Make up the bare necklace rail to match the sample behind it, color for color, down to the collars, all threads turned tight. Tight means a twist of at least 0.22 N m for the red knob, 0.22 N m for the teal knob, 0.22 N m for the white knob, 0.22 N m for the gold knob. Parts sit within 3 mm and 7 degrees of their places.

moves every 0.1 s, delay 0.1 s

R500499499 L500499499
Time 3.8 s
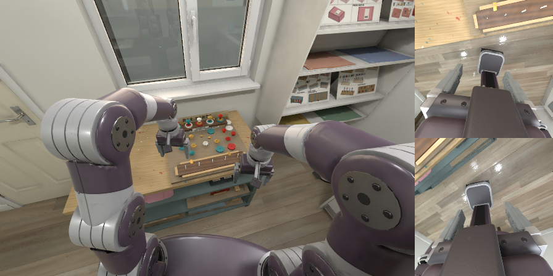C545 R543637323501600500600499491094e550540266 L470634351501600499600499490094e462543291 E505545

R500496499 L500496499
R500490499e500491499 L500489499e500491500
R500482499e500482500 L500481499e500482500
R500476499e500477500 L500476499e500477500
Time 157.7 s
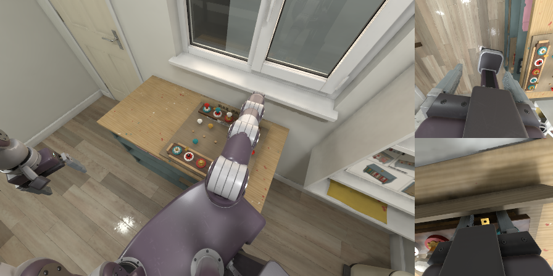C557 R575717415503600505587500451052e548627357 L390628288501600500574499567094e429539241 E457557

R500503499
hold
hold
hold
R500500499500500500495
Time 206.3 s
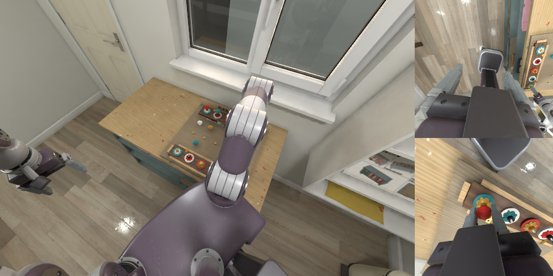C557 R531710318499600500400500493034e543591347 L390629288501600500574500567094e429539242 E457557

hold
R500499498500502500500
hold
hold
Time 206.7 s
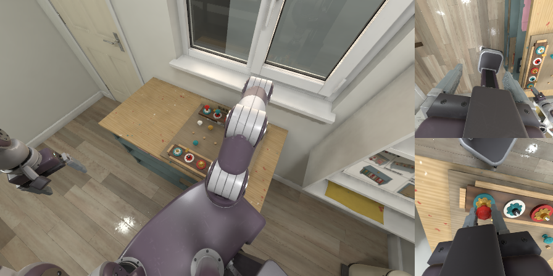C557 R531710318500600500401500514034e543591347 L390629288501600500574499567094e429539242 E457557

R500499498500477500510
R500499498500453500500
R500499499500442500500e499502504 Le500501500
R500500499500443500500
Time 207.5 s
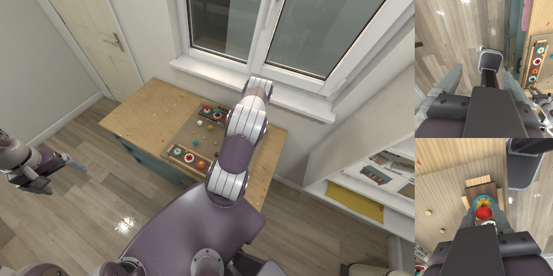C557 R531710318500600500466500406044e543591348 L390629289501600500574499567094e429539242 E457557

R500499498499442500500
R500499499500443500500
R500499499500442500500
R500499499500443500500
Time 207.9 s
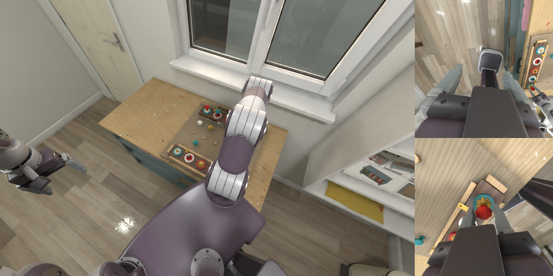C557 R531710318500600500547500412044e543591348 L390629289501600500574499567094e429539242 E457557

R500499499500442500500
R500499499500442500500
R500499499500443500500
R500500499499443500500
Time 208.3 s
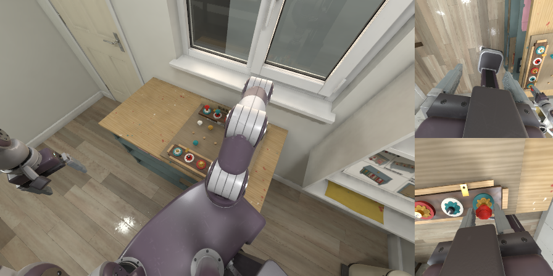C557 R531710318500600500597501476044e543591347 L390629289501600500574499567094e429539242 E457557

R500500499499443499500
R500499499500443500500e499502504 Le500501500
R500499499500443500500
R500499499500443500500
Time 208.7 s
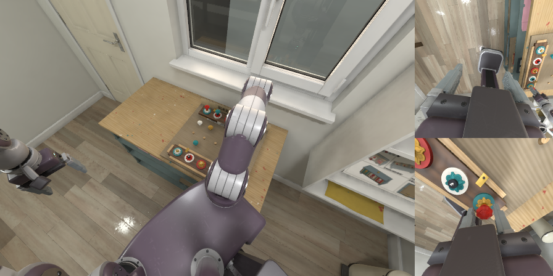C557 R531710318500600500583500556044e543591348 L390629289501600500574499567094e430539242 E457557

R500500499500443500500
R500499499500443500500
R500499499500443500500
R500499499500451500486
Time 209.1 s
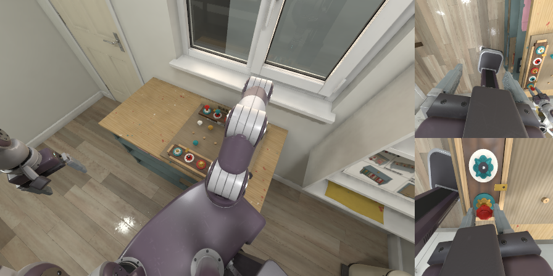C557 R531710318500600500514500599044e543591348 L390629289501600500574499567094e429539242 E457557

R500500499500489500500
R500499499500531499500
R499499498500553500500
R499499498500558500500
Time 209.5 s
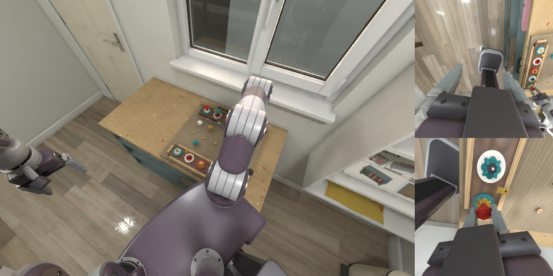C557 R531710318500600500535500594034e543591348 L390629288501600500574500567094e429539242 E457557

R500499498501558500495
R500499498500559500500
R500499498500558500500e501501502
R500499498500558500500
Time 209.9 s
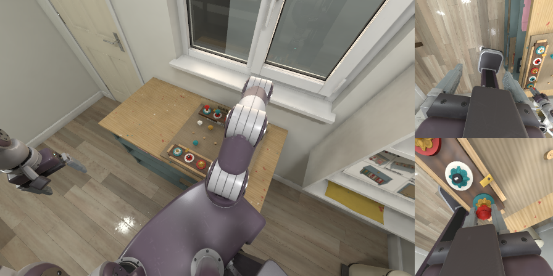C557 R531710318500600500593500536034e543591348 L390629289501600500574499567094e429539242 E457557

R500499498500557500500
R500499498500557500500
R500499498501558500500
R500499498501558500500
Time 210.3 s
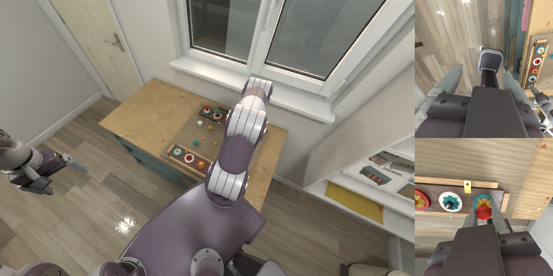C557 R531711318500600500589500455034e543592348 L390630288501600500574500567094e429539242 E457557

R500499498500557500500
R500499498500558500500
R500499498500557500500
R500499498500557500500e501502503 Le500501500
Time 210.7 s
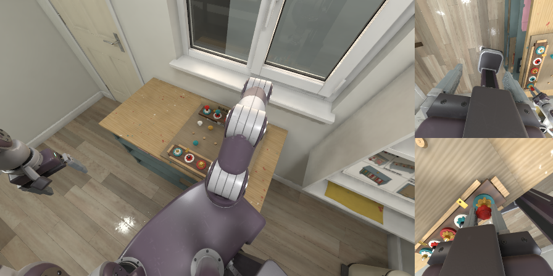C557 R531711318500600500527500404034e543591348 L390630288501600500574500567094e429539242 E457557

R500499498501558500500
R500499498501558500500
R500499498501558500500
R500499498500557500500
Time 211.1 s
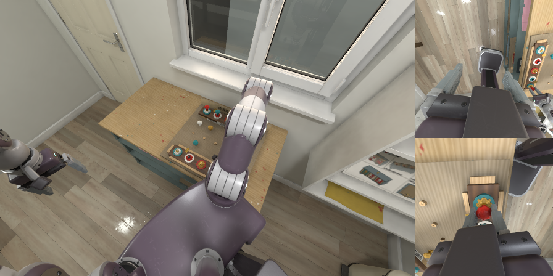C557 R531710318500600500446500416034e543591348 L390629288501600500574500567094e429539242 E457557

R500499498500557499500
R500499498500557499500
R500499498501557499500
R500499498501555499500
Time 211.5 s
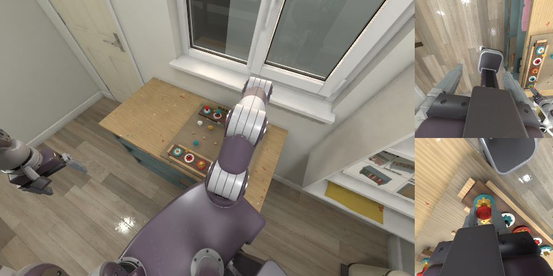C557 R531710318500600500402500482034e543591348 L390629288501600500574500567094e429539242 E457557

R500499498500535500500
R500499498500513500500
hold
hold
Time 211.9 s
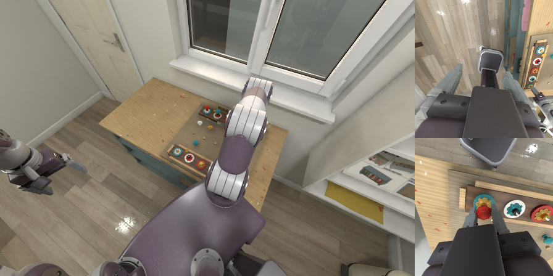C557 R531710318500600500401500514034e543591348 L390629288501600500574500567094e429539242 E457557

R500499498500477500510
R500499498500454500509
R500499498499442500500
R500499499500442500500e499502504 Le500501500
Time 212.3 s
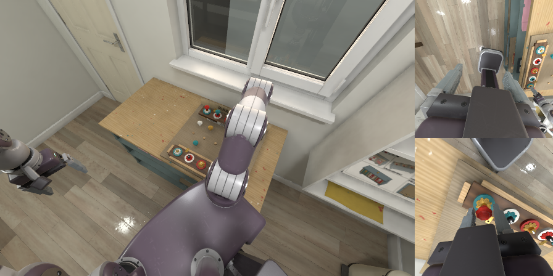C557 R531710318500600500407500462043e543591348 L390629289501600500574499567094e429539242 E457557

R500500500500442500500
R500500500500443500500
R500499499500442500500
R500499499500442500500
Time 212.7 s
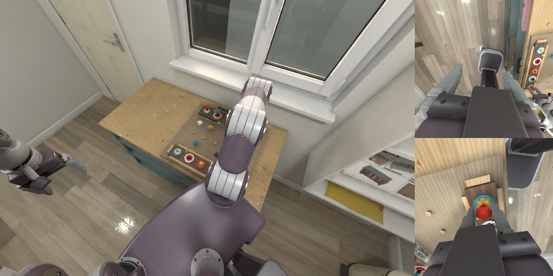C557 R531710318500600500467500406043e543592348 L390629288501600500574499567094e429539242 E457557

R500499498499443500500
R500499499499442500500
R500499499500443500500
R500500499500443500500
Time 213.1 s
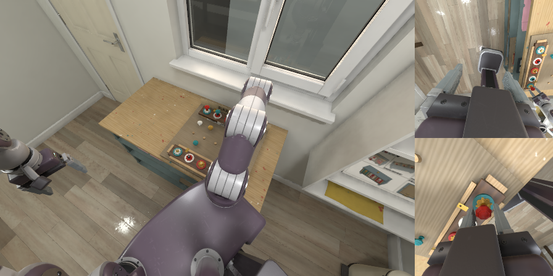C557 R531710318500600500547500412043e543591348 L390629289501600500574499567094e429539242 E457557

R500499499500443500500
R500499499499443500500
R500499499499443500500
R500499500500442500500
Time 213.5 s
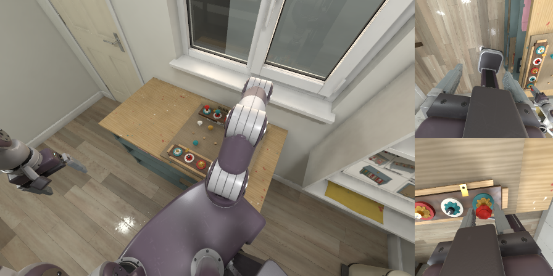C557 R531710318500600500597500476043e543591348 L390629289501600500574499567094e429539242 E457557

R500499500500442500500
R500500499500443500500
R500500499500442500500
R500499499500443500500e500502503 Le500501500
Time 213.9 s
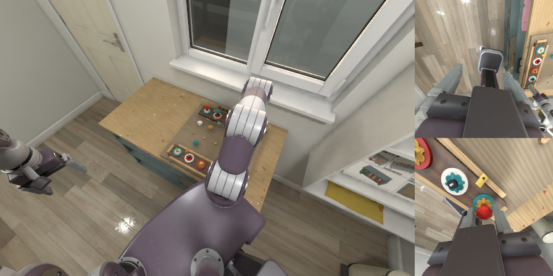C557 R531710318500600500583500556043e543591348 L390629289501600500574499567094e429539242 E457557

R500499499500443499500
R500499499500443500500
R500499499500442500500
R500499499500442500500
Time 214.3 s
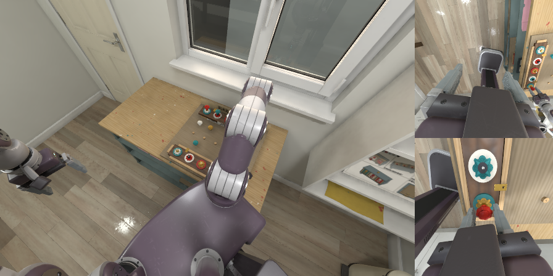C557 R531710318500600500514500599043e543591348 L390629289501600500574499567094e429539242 E457557

R500500498500442500500
R500500499500450500487
R500499499500489499500
R500499499500532499500
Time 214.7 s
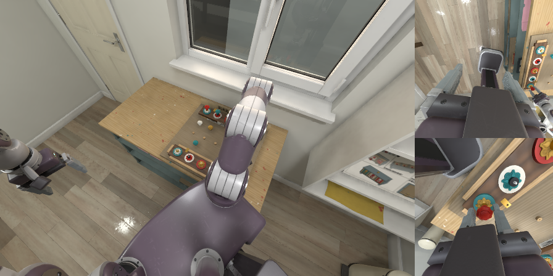C557 R531710318500600500458500591034e543591348 L390629289501600500574499567094e429539242 E457557

R500499498500554500500
R500499498500557500500
R500499498501557500494
R500499498501557500500e501502502 Le500501500
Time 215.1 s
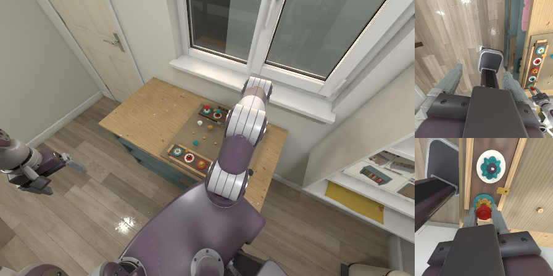C557 R531710318500600500536500593034e543591348 L390629288501600500574500567094e429539242 E457557

R500499498501557500500
R500499498500557500500
R500499498500558500500
R500499498501558500500
